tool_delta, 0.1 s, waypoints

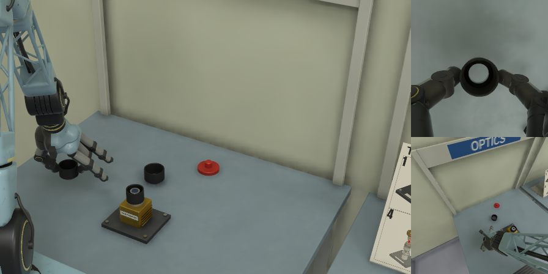R -360 977 1412, 4 94 32, 100 -2 -6, 47, tips 0 -37 176, 30 108 171, 0 33 178, -30 103 173. Base. Camera 1063, 1 53 85, 100 -2 0

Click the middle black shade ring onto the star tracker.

R495534455496499509486t500509498i500501499m500486497r500496502 B500500500
